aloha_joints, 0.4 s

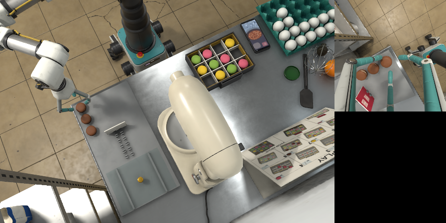R joints 115 87 -98 125 97 -99 -80, 438 -450 50, 0 0 -100, -48 88 0, 57, tips 0 -35 199, 30 18 199, -30 18 200. Torso joints 283. Base. Camera 966 -275 1189, -26 11 -96, 48 87 -3
[2.000, 1.513, -1.702, 2.174, 1.700, -1.730, -1.397, 0.32, 0.000, -0.035, 0.199, 0.030, 0.018, 0.199, -0.030, 0.018, 0.200, 0.283, 0.000, 0.000, 0.000]

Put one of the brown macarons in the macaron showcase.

[1.964, 1.517, -1.720, 2.183, 1.667, -1.688, -1.396, 0.32, 0.000, -0.035, 0.199, 0.029, 0.017, 0.199, -0.030, 0.018, 0.200, 0.283, 0.000, 0.000, 0.000]
